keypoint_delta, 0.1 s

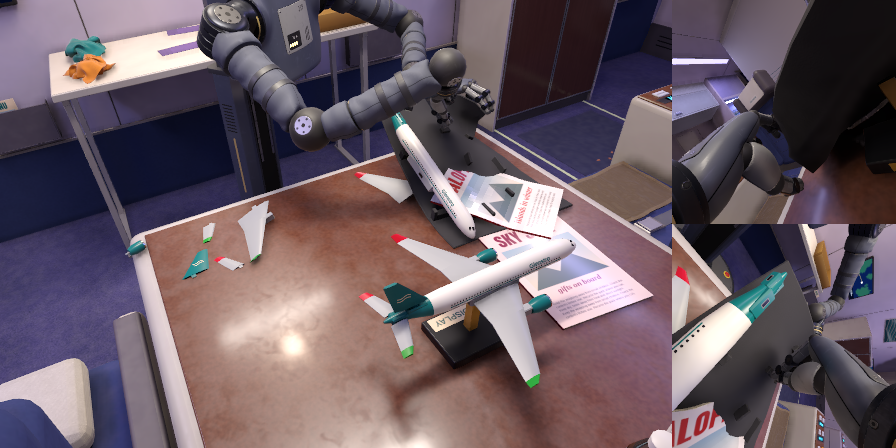R 230 566 1086, 42 89 15, -35 1 94, 0, tips 16 47 124, 26 46 124, 6 48 126, -10 43 56, -22 42 51. L 336 628 1220, 53 70 -47, -53 71 46, 74, tips 15 -2 124, 24 -91 126, 6 -91 125, -10 -40 66, -21 -39 59. Base. Camera 1444, -4 62 78, 100 7 0

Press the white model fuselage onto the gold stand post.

R500500500t503528486i494489495m498486492r500500500l501499500 L500500499502498499497504503t500500500i500501500m500500500r500500500l500500500 B500500500
